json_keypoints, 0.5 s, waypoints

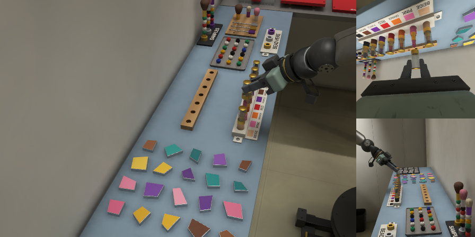R 585 198 138, 74 -20 -65, 26 97 0, 20. Base. Camera 500 1000 689, 26 -72 -64, -95 -32 -3
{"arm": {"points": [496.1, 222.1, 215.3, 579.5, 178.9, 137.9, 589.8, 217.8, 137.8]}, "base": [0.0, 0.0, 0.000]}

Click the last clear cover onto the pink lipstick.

{"arm": {"points": [495.9, 221.4, 202.3, 582.0, 187.9, 125.0, 587.2, 207.4, 125.1]}, "base": [0.1, 0.0, 0.000]}
